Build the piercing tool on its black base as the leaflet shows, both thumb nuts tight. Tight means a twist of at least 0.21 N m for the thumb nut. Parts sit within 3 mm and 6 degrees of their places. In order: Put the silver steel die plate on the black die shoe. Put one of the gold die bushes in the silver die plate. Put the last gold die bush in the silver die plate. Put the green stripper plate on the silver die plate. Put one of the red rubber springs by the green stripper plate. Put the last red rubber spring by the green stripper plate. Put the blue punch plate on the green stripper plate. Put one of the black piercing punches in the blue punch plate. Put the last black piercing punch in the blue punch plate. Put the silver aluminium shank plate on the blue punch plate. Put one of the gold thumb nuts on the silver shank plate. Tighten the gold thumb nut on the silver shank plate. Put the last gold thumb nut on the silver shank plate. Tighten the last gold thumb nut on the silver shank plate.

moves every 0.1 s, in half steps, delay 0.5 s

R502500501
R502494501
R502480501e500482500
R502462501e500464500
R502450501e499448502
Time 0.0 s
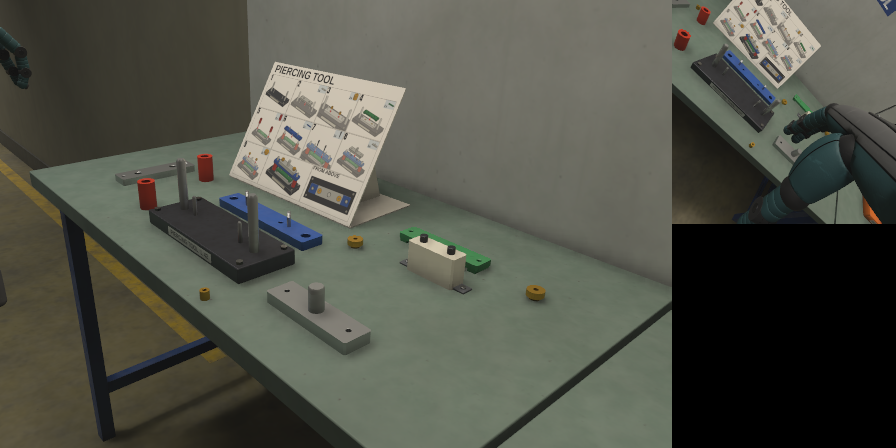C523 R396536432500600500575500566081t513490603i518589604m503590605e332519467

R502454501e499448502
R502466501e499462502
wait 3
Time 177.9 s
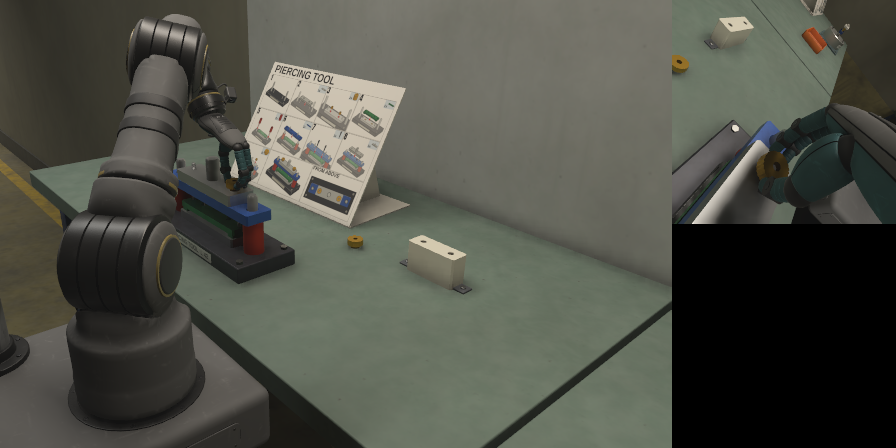C523 R458589501501600500570500428023t512520604i521556606m505557606e451529442

R498502499500440500500t500496500i500503500m500504500
R501500498500408500500t501497500i500505499m500504499
R501498498500392500500i499504499
R502496497500386500500t501500500i500502499m500501499
R502496497500386500500t501500500i500499500
R500498496500386500500i500499500
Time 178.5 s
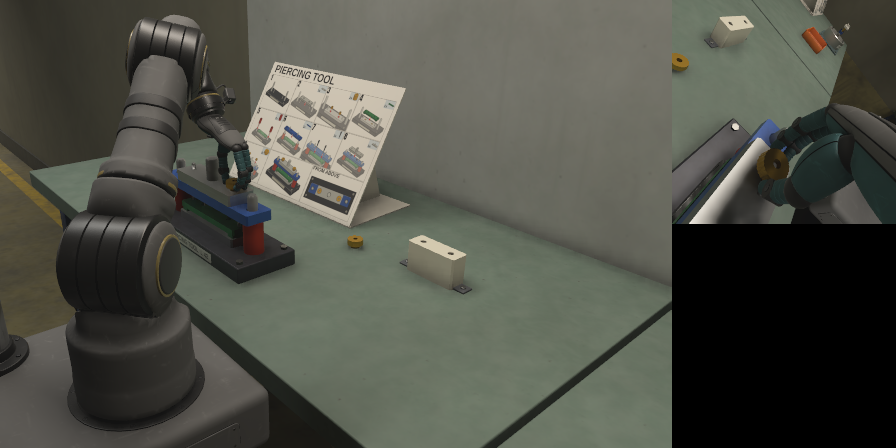C523 R458589501500600500571500430028t511518605i520559606m505559606e451529442

R500498496500388500500
R499498497500412500500
R502498497500446500500
hold
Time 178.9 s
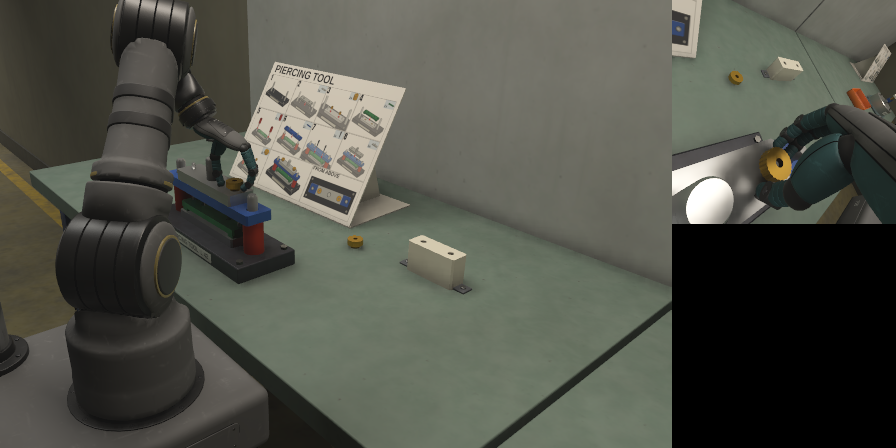C523 R457590501500600500597500477035t512516605i520564605m505563605e451520432

hold
hold
hold
Rt500504500i500496500m500496500
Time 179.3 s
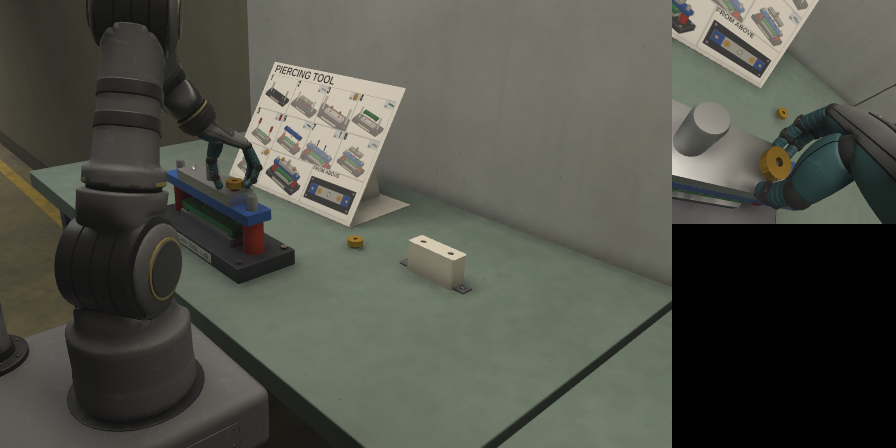C523 R457589501500600500593500537034t512516605i520563605m505563605e451513418

R503498502500502500500t500505500i500495500m500495500
Rt500505500
Rt500505500i500501500m500501500
R503500499t500505500
Rt500505499i500497499m500497499
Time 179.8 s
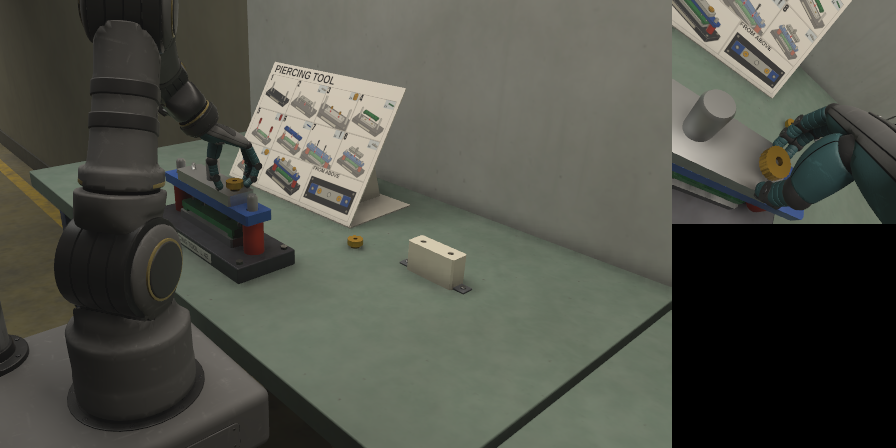C523 R457589501500600500589500547034t512516605i520563605m505563605e451512415

Rt502516495i499489498m500489497
R504500500t503527489i498484496m499484495
Rt504531486i498483496m499484494
Rt504532485i498483495
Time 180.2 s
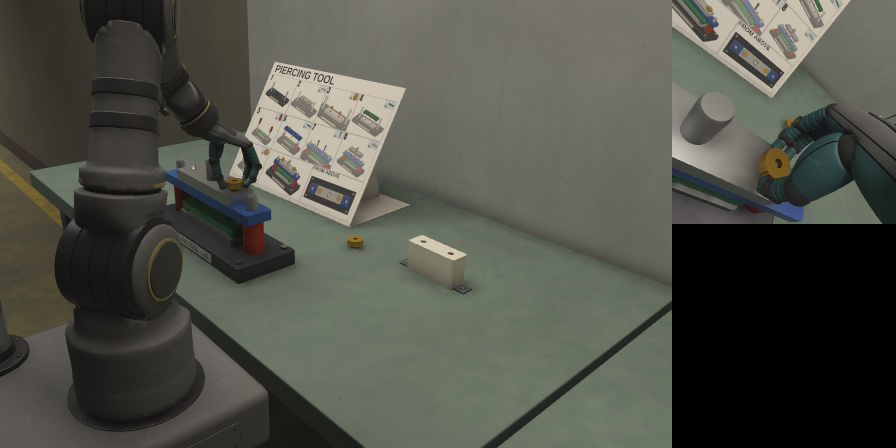C523 R458589501501600500589500546027t513521605i520560605m505560605e451512416

R504498500m500485494
R504500500501500503500
hold
R504500500502502501500
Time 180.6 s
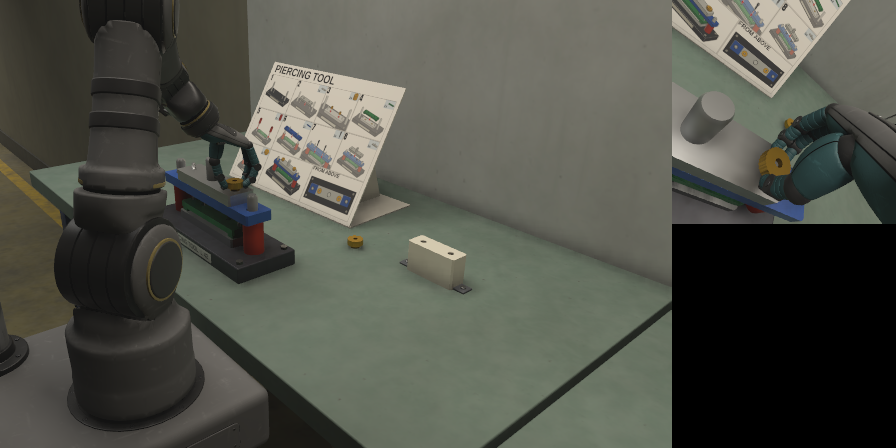C523 R458589501501600500589500546022t513524604i520558605m504557605e451512416

R504500500500514500500
R504500500500528500500
R503500502500540500500
R504500500500546500500
R504500500500548500500
R504500500500548500500
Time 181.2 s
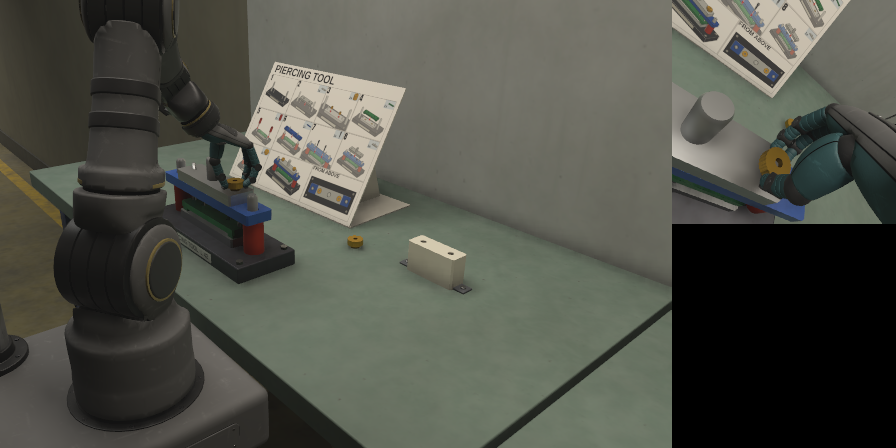C523 R458589501500600500589500546022t513524604i521558605m505558605e451512416

R503500499499548502500t510531486i497486495
R504500498499548502500
R504500498499548502500
R504498498500550500500t513532486
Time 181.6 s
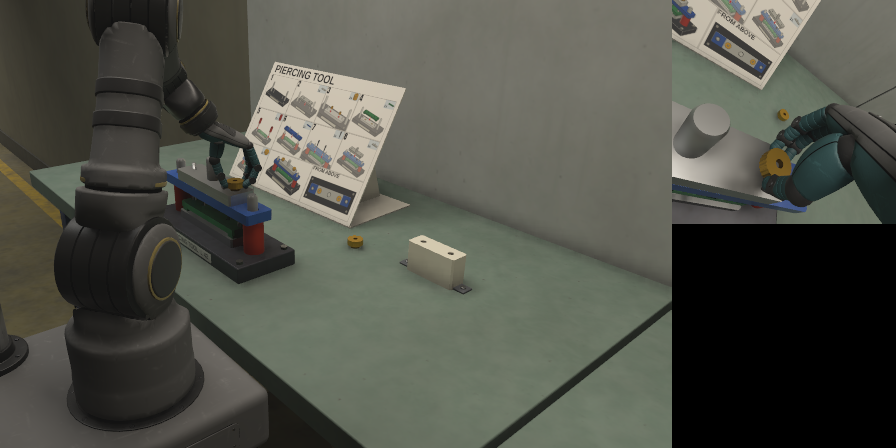C523 R458589502500600501596500529021t509523604i521557605m505558605e451514420

R503498499500550500500
R503498499500550500500
R503498499500548500500t515532485m499484493
R504500498500548500500
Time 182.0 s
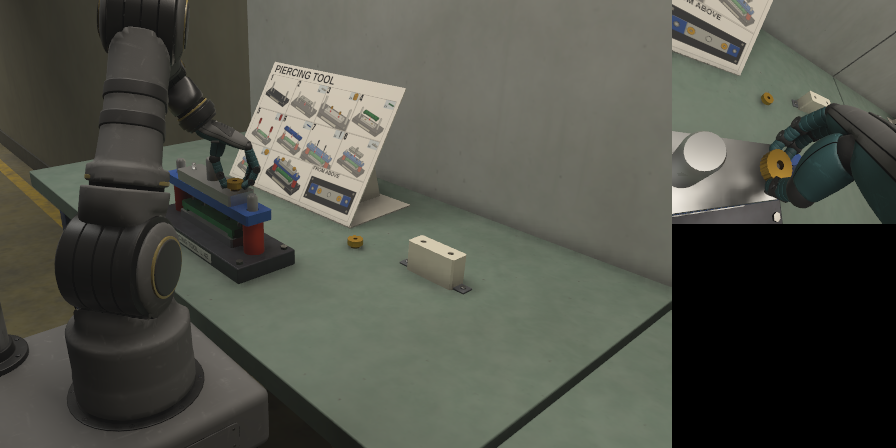C523 R458589502500600500600500504021t507523604i521556605m505558605e451517426

R504500498500548500500t516532485
R504498498499546502500
R504498498499536502500
Rt518532485i496485495
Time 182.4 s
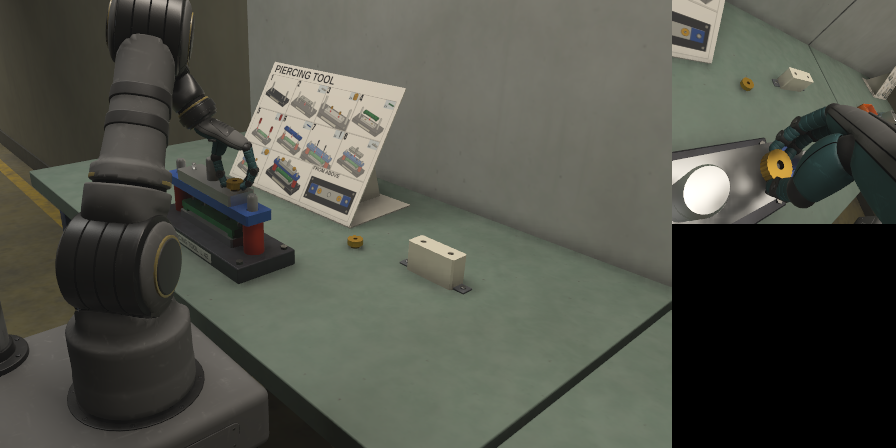C523 R458589502500600501597500477021t506524604i521555605m505558605e451520432

hold
hold
R503498499500502500500
Rt519532484m500486494
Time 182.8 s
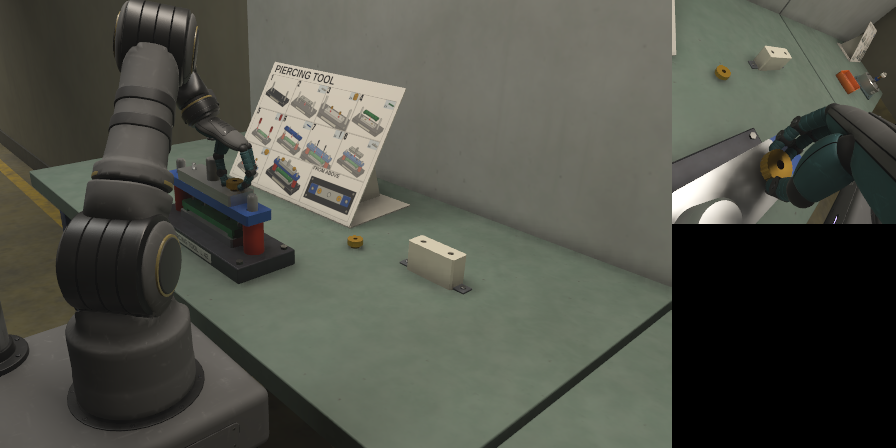C523 R458589502500600501588500453020t506524603i521556605m505558605e450524437

Rt510517495i498491498m500493498
Rt499500500i500499500m500501500
Rt499499500i500501500m500501500
Rt500499500i500501500m500502500
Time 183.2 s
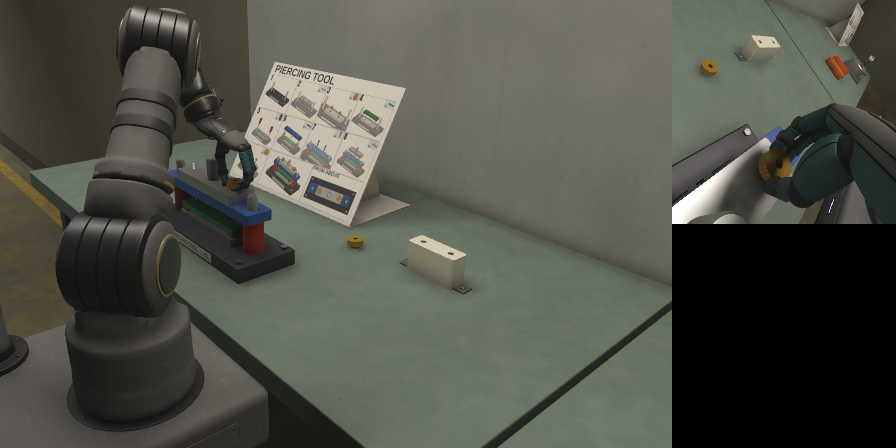C523 R458589502500600500584500446020t507524604i521556605m504556605e450526439

R502490501t502499500i500502500m500502500
R502478501t502498500i500503500m500502500
R504458500500498500500t504490500i500508500m500509500e507494493
R512438500500496500500t506487500i499510500m501511500
R535440505500490500500t505491500i499507500m501508500
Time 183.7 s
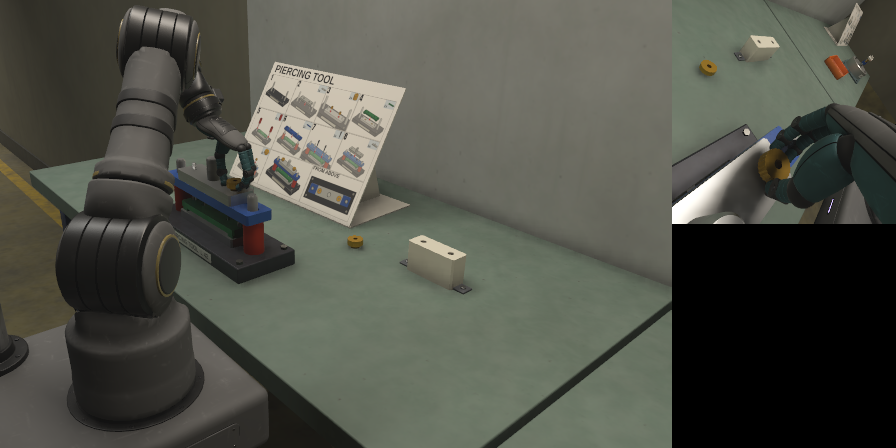C523 R458589502500600500584500445023t505522604i521558605m504558605e450526439

R569460514500482500500m501502500
R599496523500476500500t501500500
R615528526500474500500
R620554526500472500500
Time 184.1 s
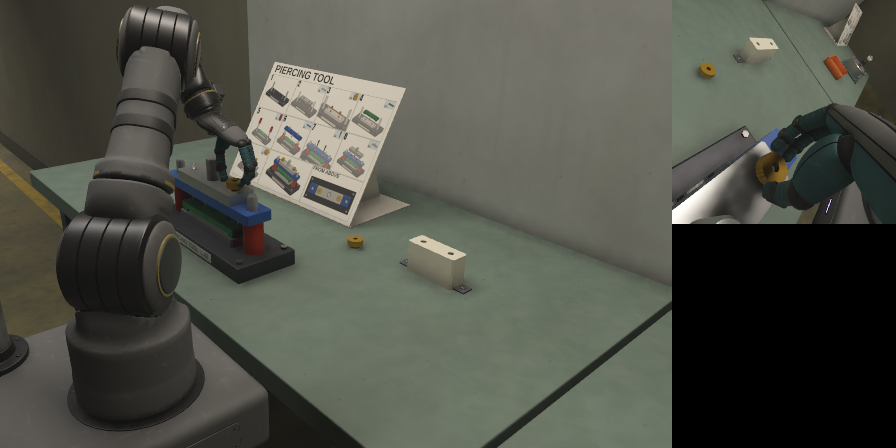C523 R458587502500600500584500445031t507518604i521562605m504562605e450526438

R616570524500472500500
R614580525503472499500
R611584526503472499500
R607584524503472499500
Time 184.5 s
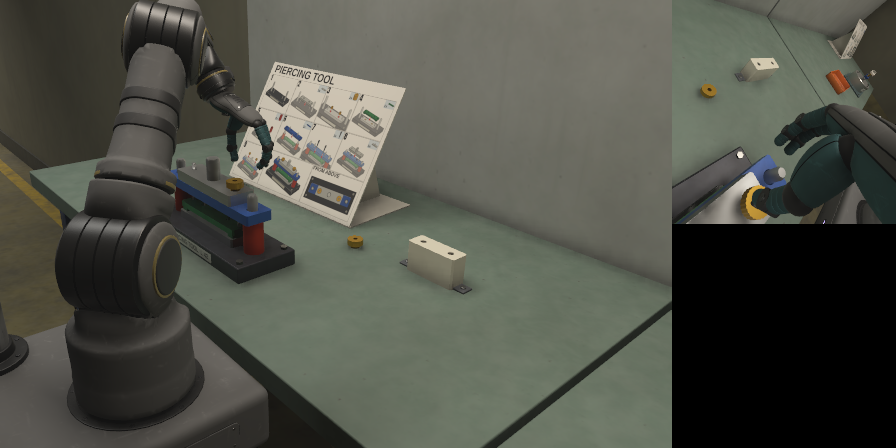C523 R466580504500600500588500452046t512510604i520568605m505569605e453524437

R601582522500472500500
R592574519500472500500
R581566517500472500500
R566554515503474499500
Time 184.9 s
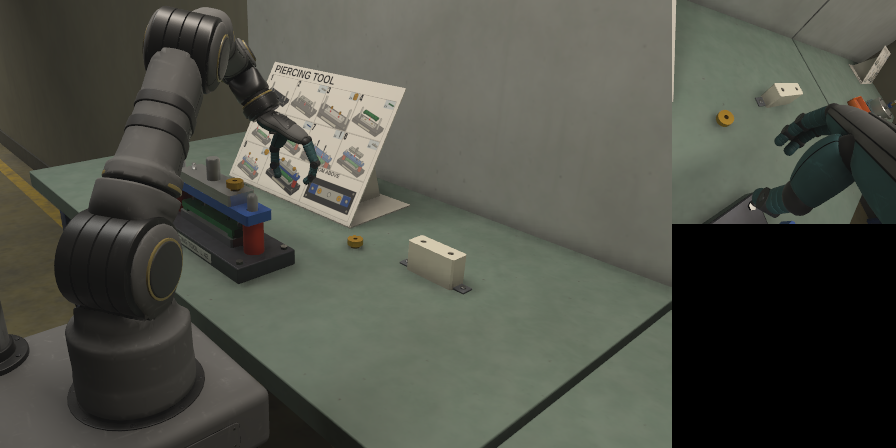C523 R485589508500600500594500466046t512510604i520568605m505568605e459526438

R552542511503478499500
R538528507503484499500
R521516504
hold
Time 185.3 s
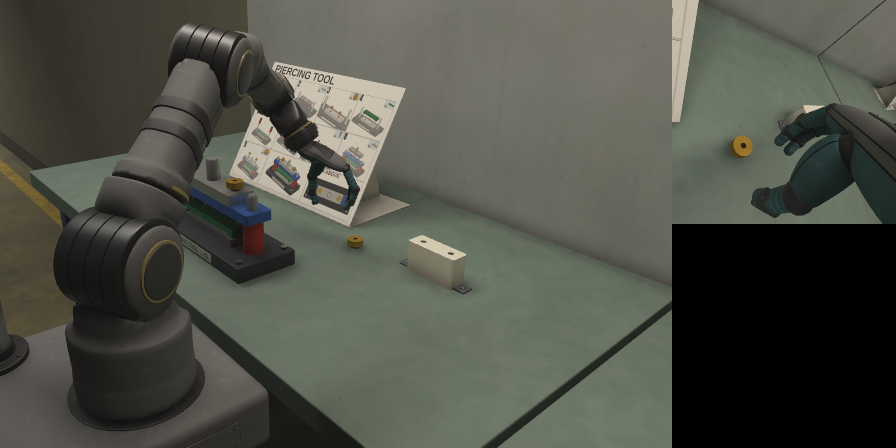C523 R501603512500600499598500481046t512510604i520568605m505568605e466531441

hold
hold
hold
R501512498
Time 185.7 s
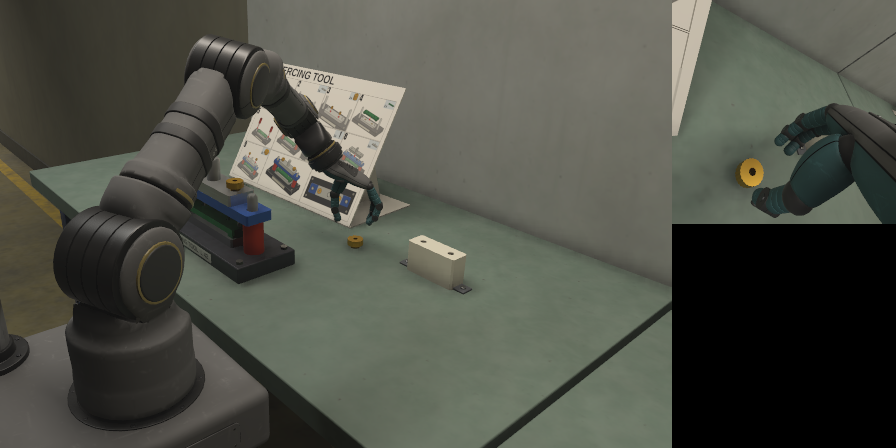C523 R511610515500600500600500494046t512510604i520568605m505568605e470534442

R501526498
R500540496
R499542497e509516508
R499540497
R499532497
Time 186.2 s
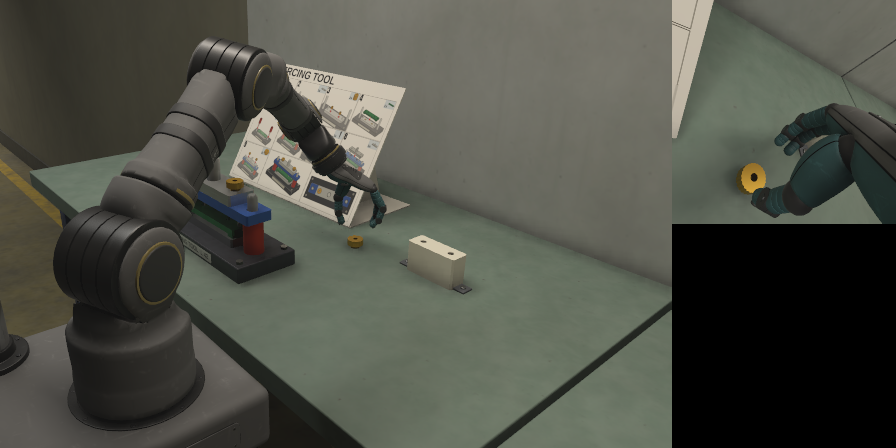C523 R512611515500600500600500496046t512510604i520568605m505568605e470535442

hold
R501510498
R501502498
hold
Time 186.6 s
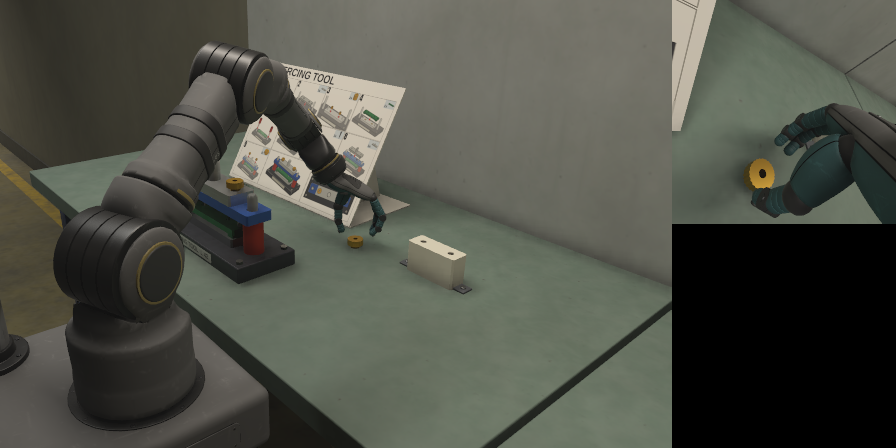C523 R512616515500600500600500495046t512510604i520568605m505568605e471536443

hold
Rt501504501i500497500m500497500
Rt501506501i500495500m500495500
Ri500495500m500495500
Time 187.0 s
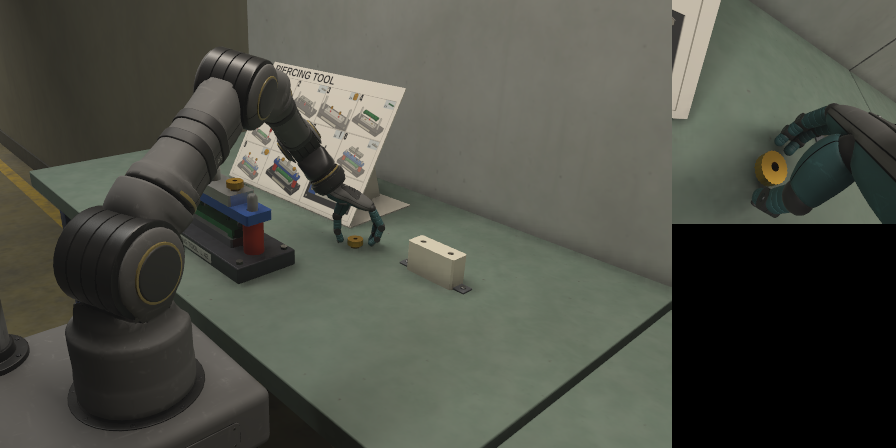C523 R512621514500600500600500495046t512510604i520568605m505568605e471538444

Rt500504500i500495500m500495500
Rt500505500i500495500m500495500
Rt500505500i500494500m500495500
Rt500505500i500494500m500495500
Rt500505500i500494500m500495500
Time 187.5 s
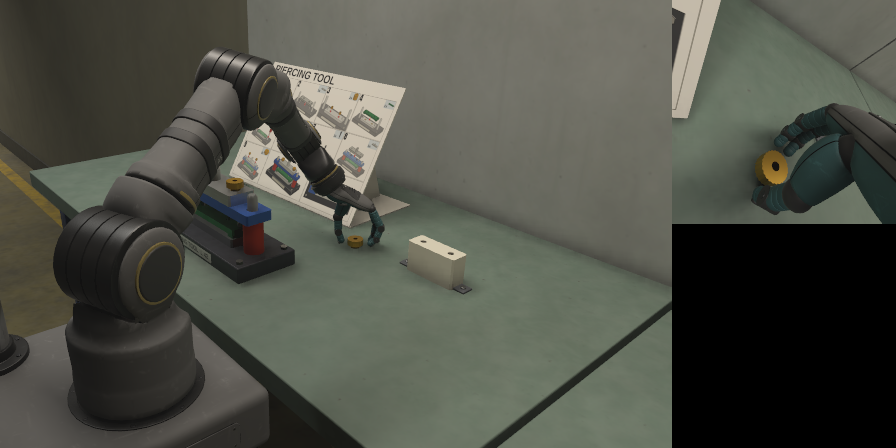C523 R512621514500600500600500495041t513513605i520566605m505566605e471538444

Rt500501500i500499500m500495500
Rt500504499i499497499m500499499
Rt500510498i499495499m500498499
Rt501515496i499493498m500496498
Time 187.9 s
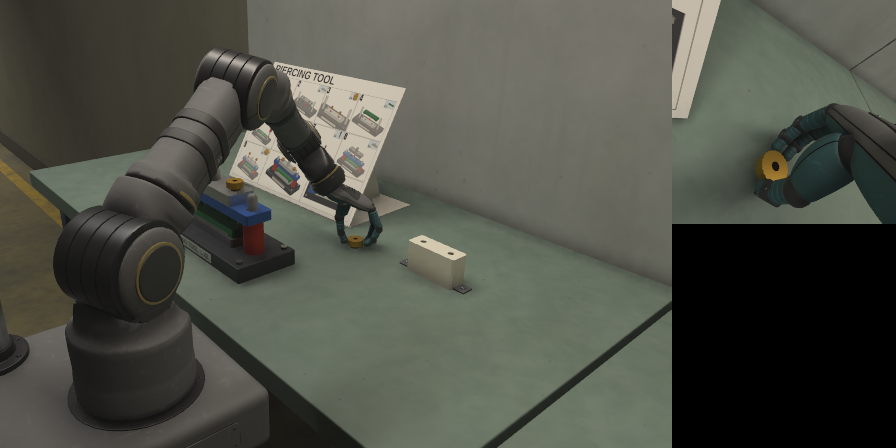C523 R512621514500600500600500495029t513518605i520560606m505560605e471538444

R501496498t501516496i499492498m500494498
R501484498i499491498m500493498
R498468499
R486450496500498500500
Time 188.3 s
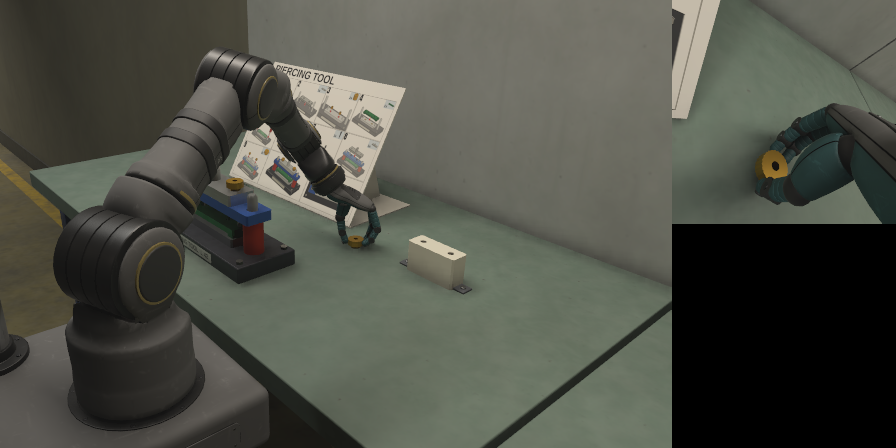C523 R512621514500600500600500495025t513519605i520557606m505557605e471538444

R472432492500494500500t502515496
R452416487500492500500
R438404483500490500500
R427396481500490500500
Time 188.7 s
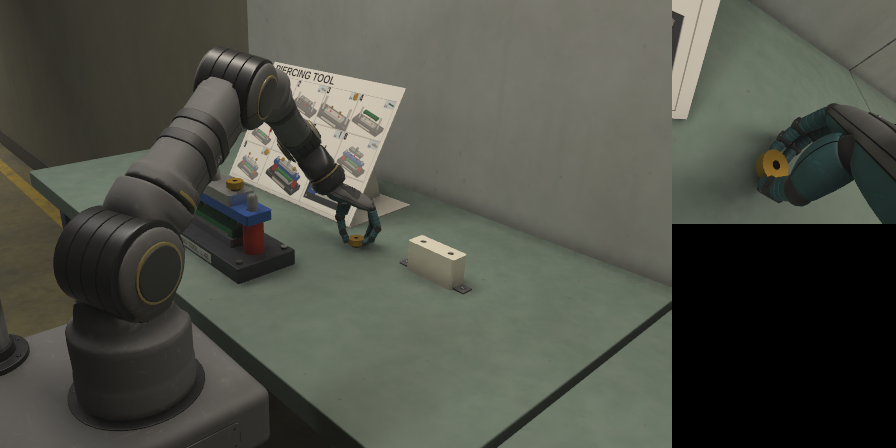C523 R512620514500600500600500495023t512521605i520557606m506557605e471538444

R423392481499490502500
R423396481499490502500
R427404481497490501500
R435418484498492499500
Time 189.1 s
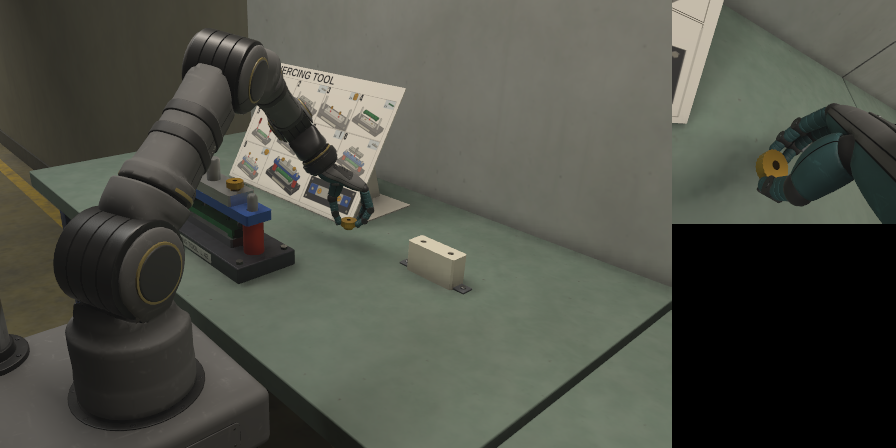C523 R507609513500600501600500499023t513521605i521557606m506556605e469532440

R447432486500494500500
R466454491500496500500
hold
hold
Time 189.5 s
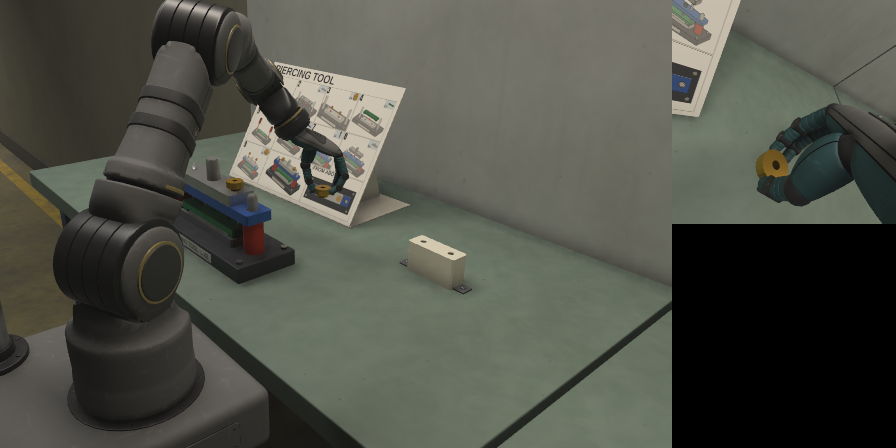C523 R494592510500600501600500504023t513521605i521557606m506556605e463523432

R501498498499500502500
hold
hold
hold
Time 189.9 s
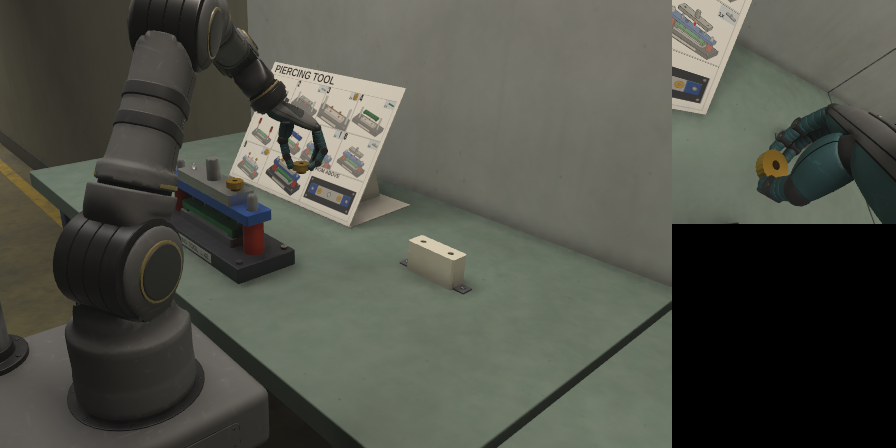C523 R486582508500600501600499508023t513521605i521557606m506556605e459518427

B500504500
B500515500
B499531500
B499546500
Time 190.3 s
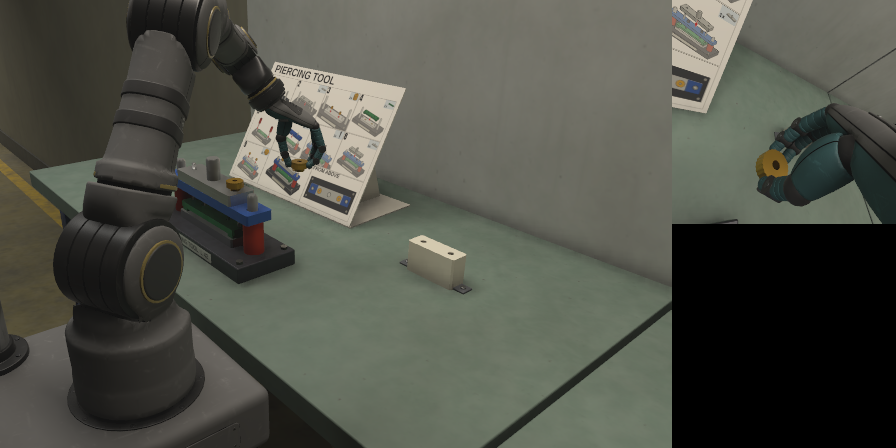C523 R486581508500600500600500508023t513521605i521557606m506556605e459518426

B499555499
B499557499
Rt503515496 B498551500
B499540500
B499525500
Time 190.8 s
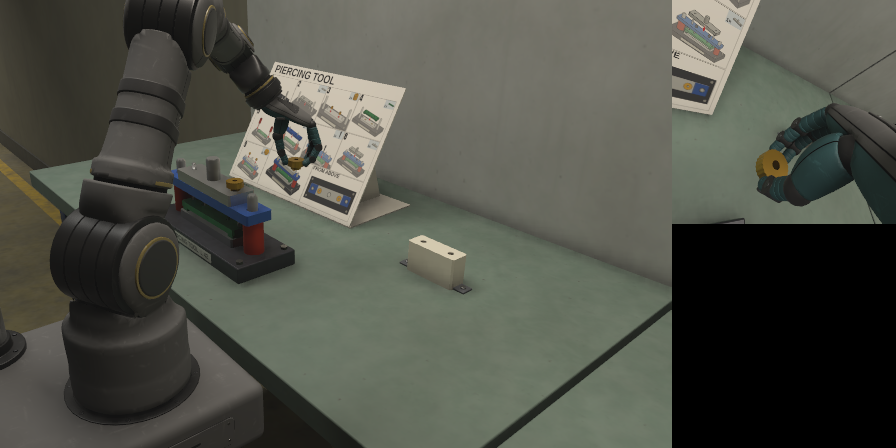C523 R482581512499600500600500508023t513521605i521557606m506556605e455518431

hold
hold
hold
hold
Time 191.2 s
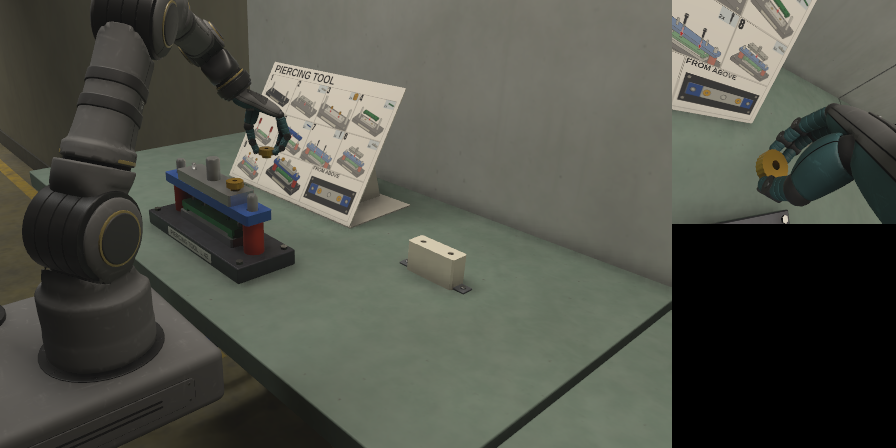C523 R467582529500600500600500508023t513521605i521557606m506556605e440518447

hold
hold
hold
R484492495500498500500
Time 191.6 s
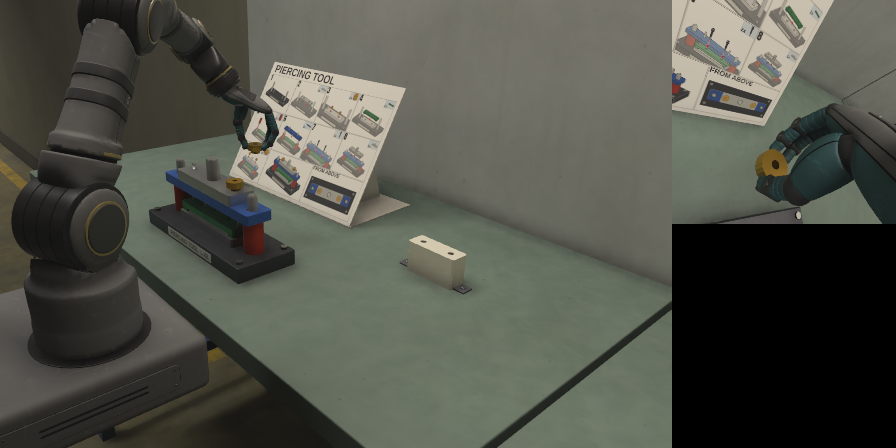C523 R463581533500600500600500508023t514521605i521557606m506556605e436517451

R465488492501496498500
R437492487503492499500
R419500483503490499500
R409508480503488499500
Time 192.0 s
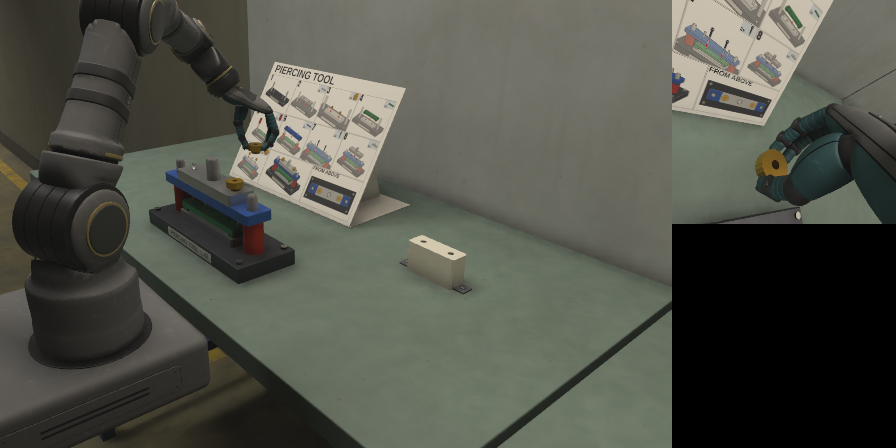C523 R463581533500600500600500508023t514521605i521557606m506556605e436518451

R407512480501488498500
R415514481501488498500
R425512485503488499500
R442512488503490499500t500515496
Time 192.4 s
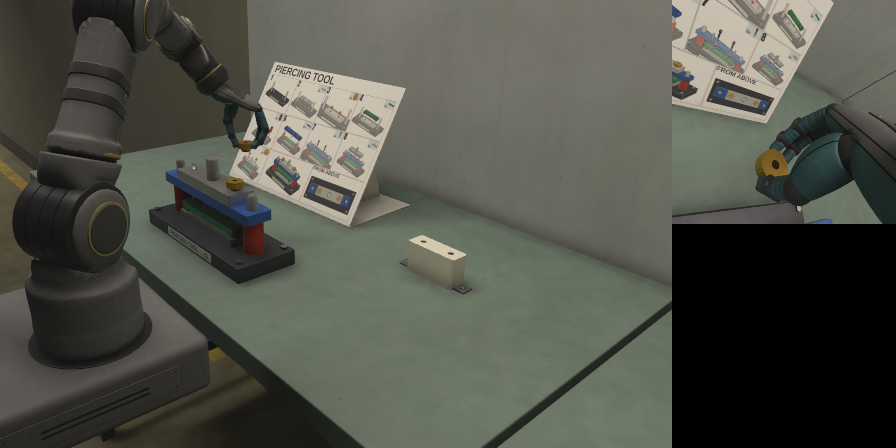C523 R457580532500600501599499510023t514521605i521557606m506556605e434517450

R457508490503492499500
R474504493
hold
R497500498
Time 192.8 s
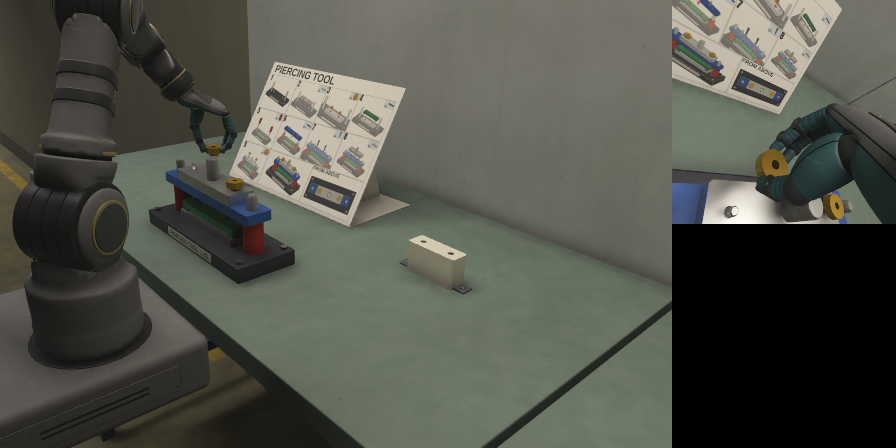C523 R442582529501600502598498517023t514521605i521557606m506556605e430514447

hold
hold
hold
R502504501499498502500
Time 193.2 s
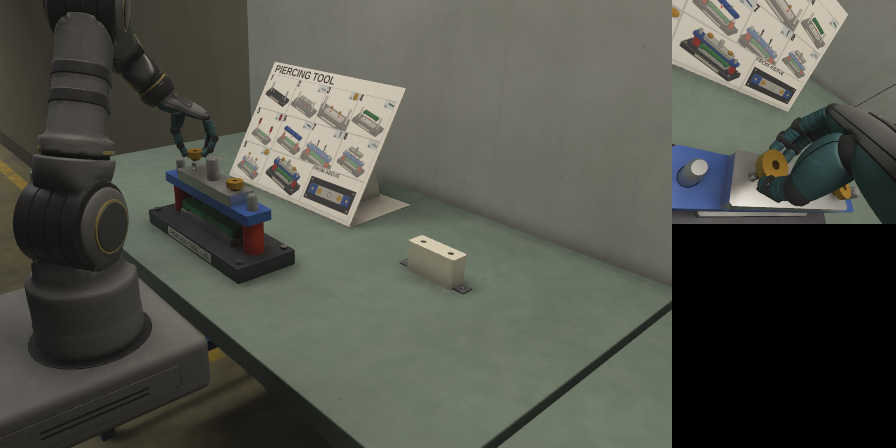C523 R435584528502600504598497521023t513521605i521557606m506556605e428514445

R502508501496498502500
R502512501
R502512501
R501512498
R501512498
R501510498
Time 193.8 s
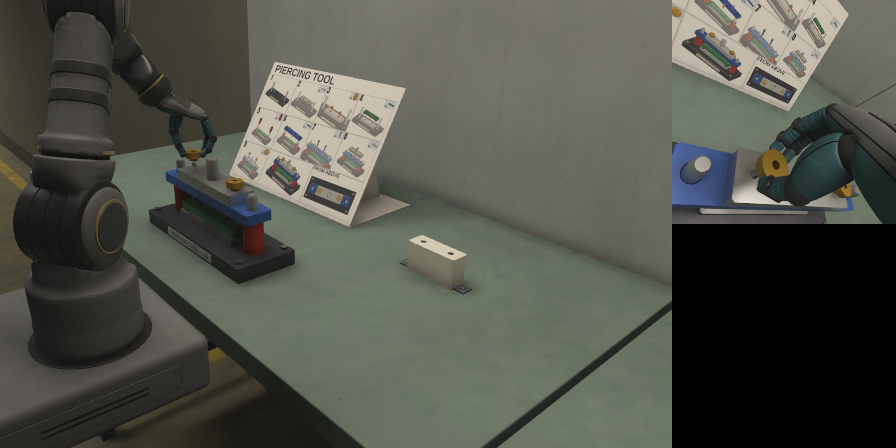C523 R434584527502600503598498522023t513521605i521557606m506556605e428514445

R503508499
hold
R503502499t502514496i498491497
hold
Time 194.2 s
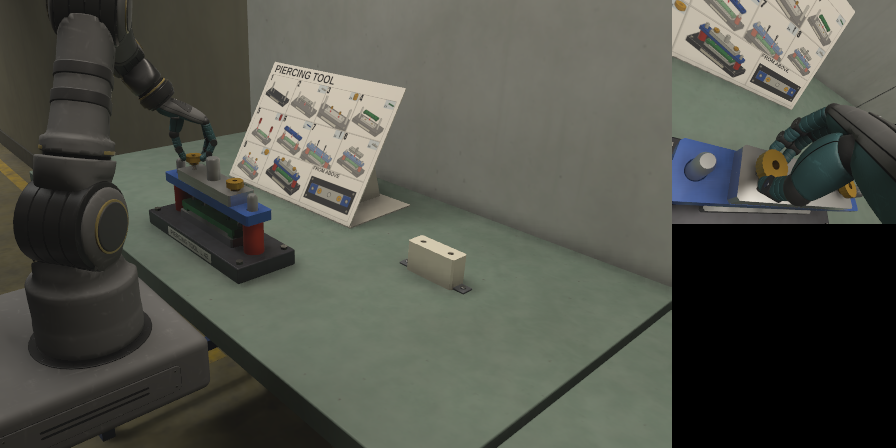C523 R434586528501600502597499522023t513521605i521557606m506556605e428514446

hold
R503500499500542500500
R503500499500584500500
R503500499500620500500
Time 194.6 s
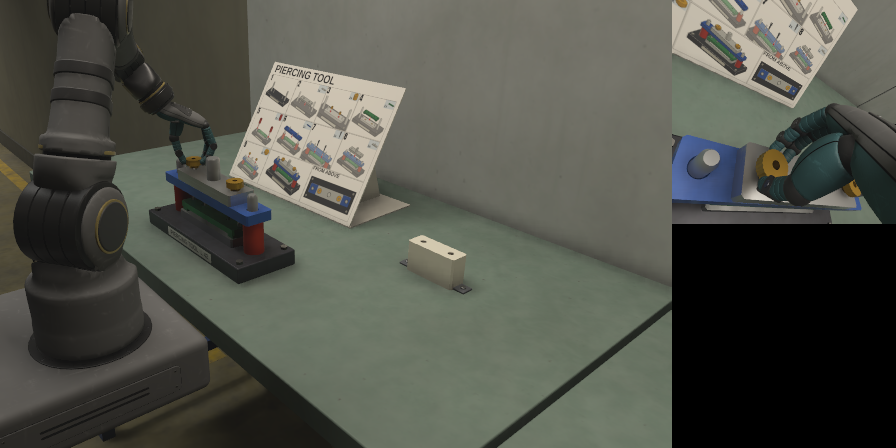C523 R434588528501600502597499522023t513521605i521557606m506556605e428515447

R501502498500632500500
R501502498500636500500
R501500498500630500500
R503500499498594499500
R503500499
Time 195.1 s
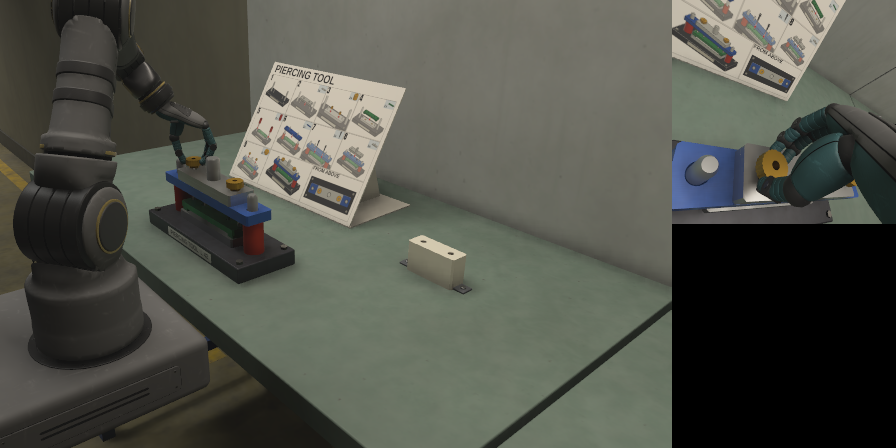C523 R434588528501600502600499505023t513520605i520556605m506556605e428517451

hold
R503500499500506500500
hold
hold
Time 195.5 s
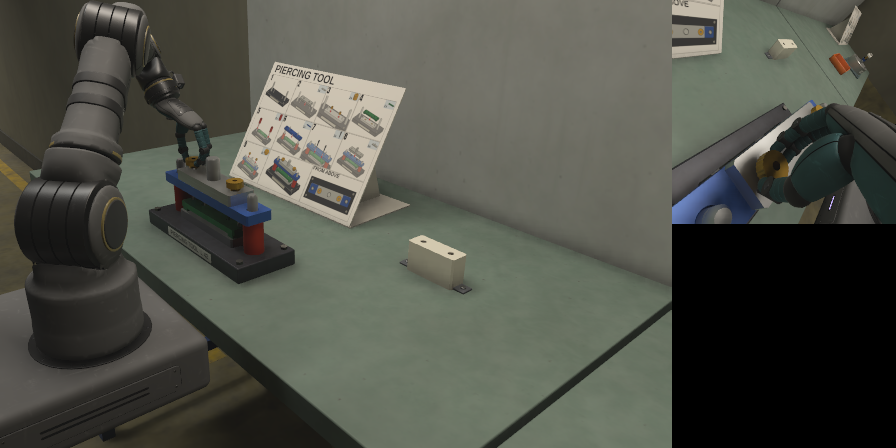C523 R434588528502600501578499437023t512520604i520556605m506556605e427528466

Rt504515496
Rt502508499i500496499m500497499
R503498499500500504500t499500500i500499500m500499500
R504498500500478504500t500499500i500501500m500501500
